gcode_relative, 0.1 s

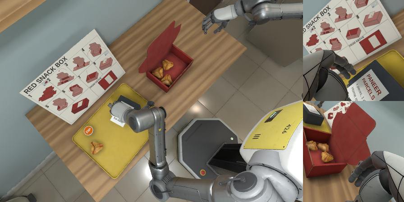R 565 -284 172, 10 10 -99, 70 70 14, 38, tips 14 24 134, 25 77 135, 6 78 135, -12 79 131. L 583 331 121, 4 5 -100, -97 -24 -5, 77, tips 11 -4 134, 26 -98 136, 7 -97 135, -11 -43 71. Base. Camera 375 346 939, 18 -18 -97, -71 -71 0

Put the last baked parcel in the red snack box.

T1 G91 G1 X0.0 Y0.0 Z0.0 A0.0 B0.0 C0.0 S38.2
T2 G91 G1 X-1.1 Y19.7 Z-0.1 A-0.3 B0.2 C3.8 S77.7
